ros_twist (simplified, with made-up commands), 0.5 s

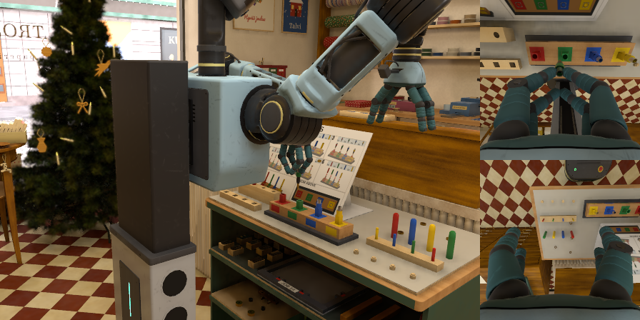R 390 -272 355, 0 0 -100, 0 100 0, 112, tips 19 -66 131, 19 66 131, -19 66 131, -19 -66 131. L 384 50 174, 0 1 -100, 0 -100 -1, 6, tips 18 11 130, 19 -12 130, -19 -7 129, -19 7 129. Base. Camera -483 -801 481, 60 77 -23, 79 -61 1

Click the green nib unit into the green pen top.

right_twist: {linear: {x: 0.000, y: 0.000, z: 0.000}, angular: {x: 0.00, y: 0.00, z: 0.00}}
right_gripper: {position: 0.112}
right_thumb: {thumb_x: 0.000, thumb_y: 0.000, thumb_z: 0.000}
right_index: {index_x: 0.000, index_y: 0.000, index_z: 0.000}
right_middle: {middle_x: 0.000, middle_y: 0.000, middle_z: 0.000}
right_ring: {ring_x: 0.000, ring_y: 0.000, ring_z: 0.000}
left_twist: {linear: {x: -0.002, y: -0.009, z: -0.017}, angular: {x: 0.00, y: 0.00, z: 0.00}}
left_gripper: {position: 0.000}
left_thumb: {thumb_x: 0.000, thumb_y: 0.000, thumb_z: 0.000}
left_index: {index_x: 0.000, index_y: 0.000, index_z: 0.000}
left_middle: {middle_x: 0.000, middle_y: 0.000, middle_z: 0.000}
left_ring: {ring_x: 0.000, ring_y: 0.000, ring_z: 0.000}
cmd_vel: {linear: {x: 0.000, y: 0.000}, angular: {z: 0.000}}
